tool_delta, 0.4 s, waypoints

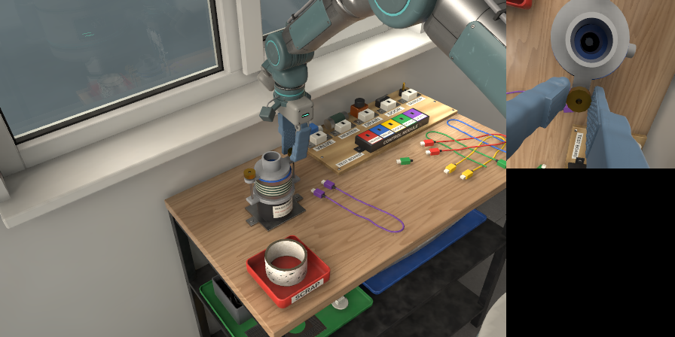R 36 634 884, -2 100 3, -48 -4 87, 25. Camera 783, -5 61 79, 100 8 0

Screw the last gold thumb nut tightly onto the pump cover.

R488495499499495610475
